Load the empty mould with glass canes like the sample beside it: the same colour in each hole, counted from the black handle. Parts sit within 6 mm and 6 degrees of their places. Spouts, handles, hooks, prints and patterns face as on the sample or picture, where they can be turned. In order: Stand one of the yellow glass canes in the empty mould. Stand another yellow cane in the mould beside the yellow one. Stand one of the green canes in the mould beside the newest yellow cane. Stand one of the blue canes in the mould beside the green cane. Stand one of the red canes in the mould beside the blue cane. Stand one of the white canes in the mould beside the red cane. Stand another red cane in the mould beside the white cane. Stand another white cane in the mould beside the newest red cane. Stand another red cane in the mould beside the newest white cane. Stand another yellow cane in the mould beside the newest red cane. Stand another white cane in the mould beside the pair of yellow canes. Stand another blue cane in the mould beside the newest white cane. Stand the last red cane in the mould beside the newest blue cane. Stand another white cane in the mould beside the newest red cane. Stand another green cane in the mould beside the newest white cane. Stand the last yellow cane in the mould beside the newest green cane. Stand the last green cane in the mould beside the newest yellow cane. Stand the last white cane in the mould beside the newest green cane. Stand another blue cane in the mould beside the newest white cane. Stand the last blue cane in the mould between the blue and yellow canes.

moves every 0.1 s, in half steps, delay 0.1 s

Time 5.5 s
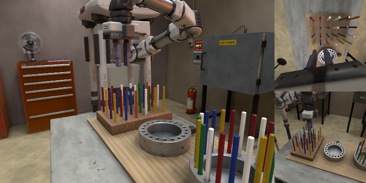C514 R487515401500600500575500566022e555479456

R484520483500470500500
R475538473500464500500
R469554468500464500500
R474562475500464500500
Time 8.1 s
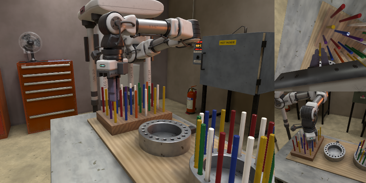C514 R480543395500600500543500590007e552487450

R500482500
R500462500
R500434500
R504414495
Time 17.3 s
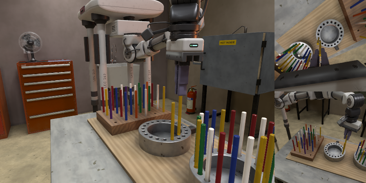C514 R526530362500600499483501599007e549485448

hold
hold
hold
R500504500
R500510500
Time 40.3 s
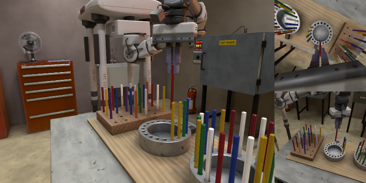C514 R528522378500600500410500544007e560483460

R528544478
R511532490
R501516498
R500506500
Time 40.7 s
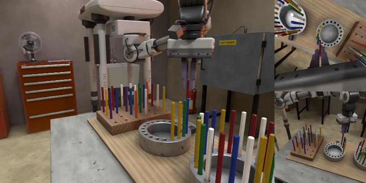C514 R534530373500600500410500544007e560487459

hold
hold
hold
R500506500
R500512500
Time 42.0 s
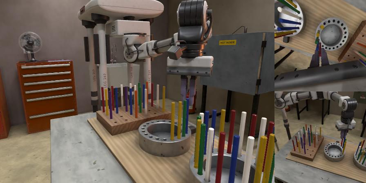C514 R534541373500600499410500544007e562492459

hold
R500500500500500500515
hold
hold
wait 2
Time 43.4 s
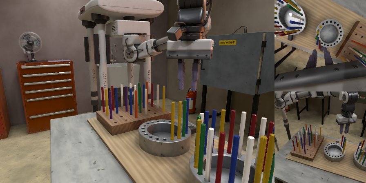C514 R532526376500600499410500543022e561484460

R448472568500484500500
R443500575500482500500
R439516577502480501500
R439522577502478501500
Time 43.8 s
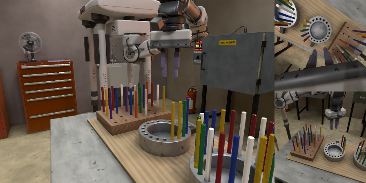C514 R520524391501600499405501532022e566482468

R439524577502478501500
R443526573502480501500
R455532558501484503500
R467536542499488502500
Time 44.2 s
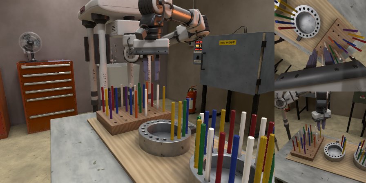C514 R509529406500600499402501518022e569481473

R481534522
R493526510502498501500
R498514504
hold
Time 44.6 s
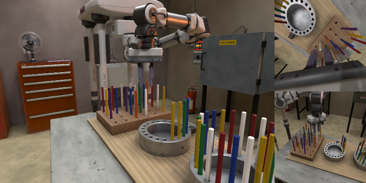C514 R506535409500600499401500515022e570482473

hold
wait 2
R501518498
R500534500
R500538500
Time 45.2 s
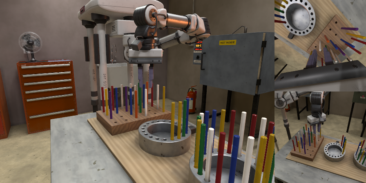C514 R506537409500600499401500515022e570484473

R500532500
R500518500
R500506500
hold
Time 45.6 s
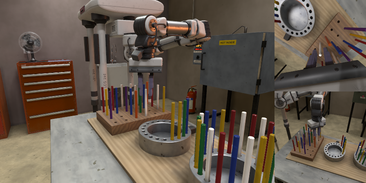C514 R506543409500600499401500515022e570486473

R500500500500500500478
hold
hold
hold
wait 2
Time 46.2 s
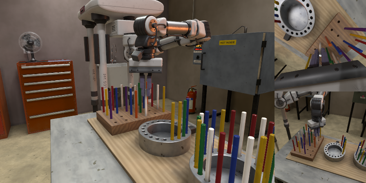C514 R506543409500600499401500515007e570486473

R500498500
R500484500
R500462500
R500434500
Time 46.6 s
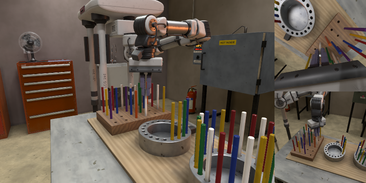C514 R506541409500600499401500515007e570484473

R504414495
R524422472
R548444445
R564476426
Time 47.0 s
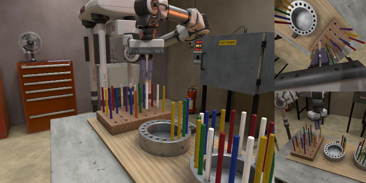C514 R510525405500600499401500515007e568478473

R572498419
R574508418
R573510420
R562520430
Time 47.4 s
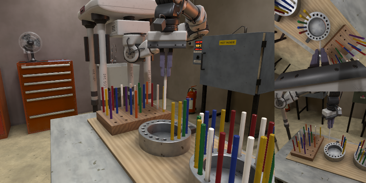C514 R525523388499600500401499515007e564481466

R548528445
R529532467
R511528485
R502518496
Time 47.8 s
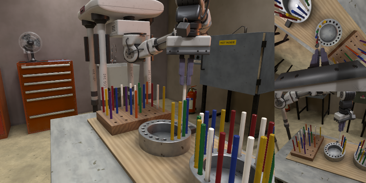C514 R534529378500600500401500515007e563485463

hold
hold
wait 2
R500504500
R502510501
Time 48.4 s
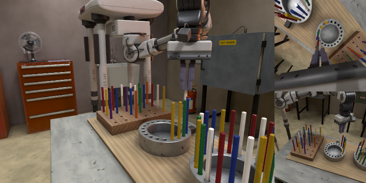C514 R534530378500600500401500515007e563485463

R503518499
R501522498
R498528499
R499534502
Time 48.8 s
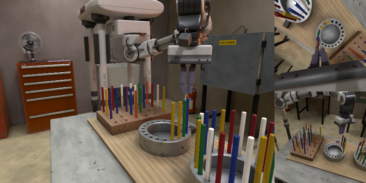C514 R534534378500600500401500515007e564487463

R500532500e506522501
R500524500
R500514500
hold
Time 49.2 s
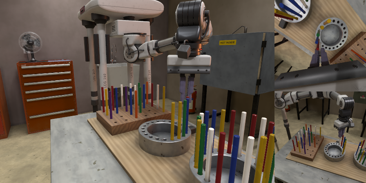C514 R534540378500600500401500515007e565490463

hold
R500502500500500500515
hold
hold
hold
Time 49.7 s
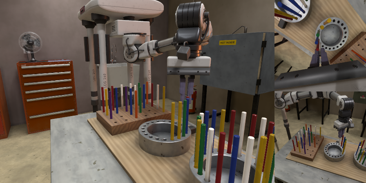C514 R534540378500600500401500515008e565491463

hold
hold
R500490500
R500476500
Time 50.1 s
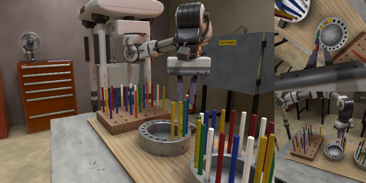C514 R534540378500600500401500515022e565490463

R499454502
R498430504
R493430525500498500500
R481452559500494500500
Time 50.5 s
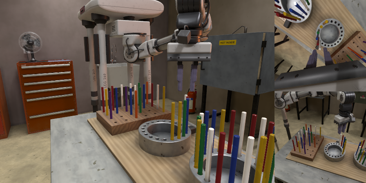C514 R533528380500600499401500514022e564484464

R471478584500490500500
R466498595500486500500
R465508598500484500500
R466510599502484501500
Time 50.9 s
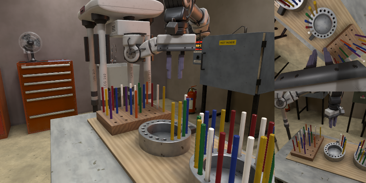C514 R526526399501600498400501505022e571480478

R466510599502484501500
R465510598502482501500e521494559
R465510598502482501500e519498558
R465510596502484501500
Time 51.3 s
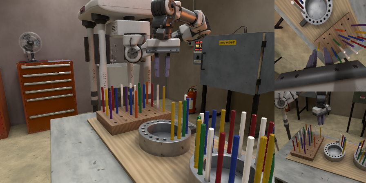C514 R519528420501600499400501493022e576479491

R470516587502486501500
R476526570502488501500
R483532545500492500500
R492530521
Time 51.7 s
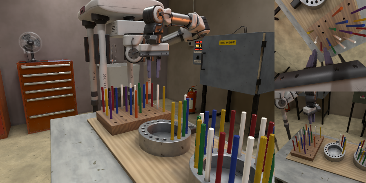C514 R514533435501600499401501484022e578478499

R497520505
hold
R500502500
hold
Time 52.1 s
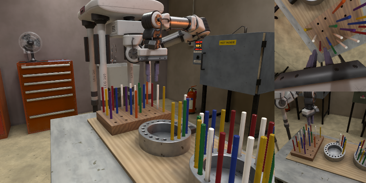C514 R514535436501600499401501484022e578479499

R500500500
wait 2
R500516500
R500532500
R500538500
R500532500
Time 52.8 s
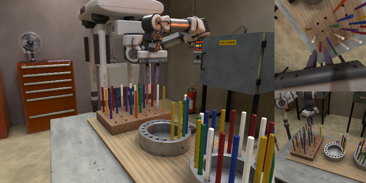C514 R514540436501600499401501484022e579481499

R500520500
hold
hold
R500500500500500500478
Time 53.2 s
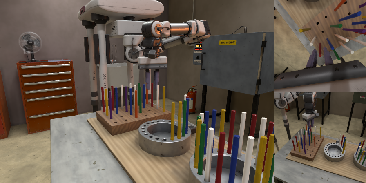C514 R514543436501600499401501484022e579482498

hold
hold
hold
hold
hold
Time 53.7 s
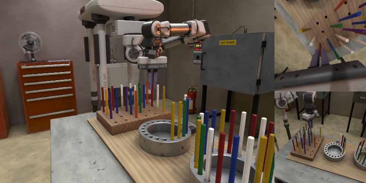C514 R514543436501600499401501484007e579482498

R500496500
R500484500
R500468500
R500442500
R502418501
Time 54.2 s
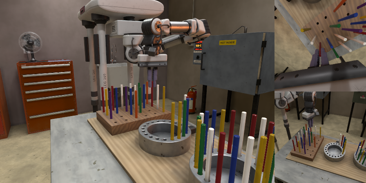C514 R514538436501600499401501484007e578479499

R500404500e490468506
R501398498
R503398493
R506402483
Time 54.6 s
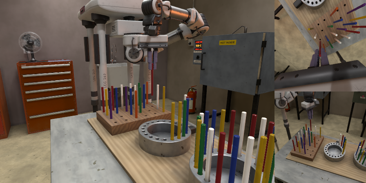C514 R514517436501600499401500484007e575471501

R515426454
R523456427
R529492410
R531520406
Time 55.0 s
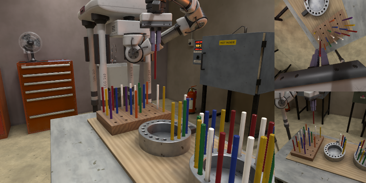C514 R517504425500600500401500484007e571467492

R532538409
R531548411
R531552411
R529552410
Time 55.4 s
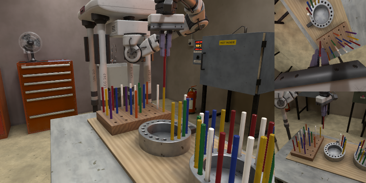C514 R524511405500600500401500484007e569472480

R530552413
R528554418
R522556435
R516552452
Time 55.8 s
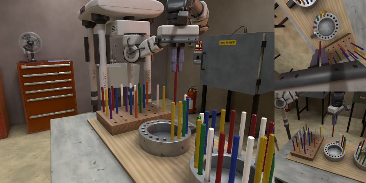C514 R530522388500600500401500484007e565479469

R510544474
R502530490
R501516498
hold
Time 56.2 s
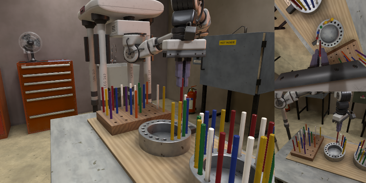C514 R532530383501600499401501484007e565482466

hold
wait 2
R500506500
R500512500
R500518500
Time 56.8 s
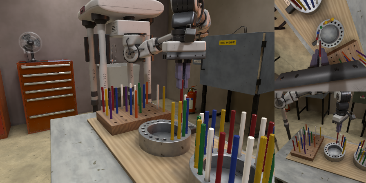C514 R532531383501600499401501484007e565483466

R500520500
R500528500
R500534500
R500532500
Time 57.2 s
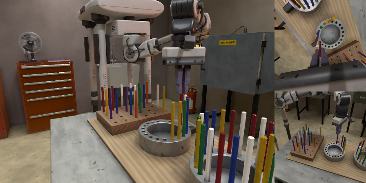C514 R532536383501600499401501484007e566485466

R500524500
R500514500
hold
hold
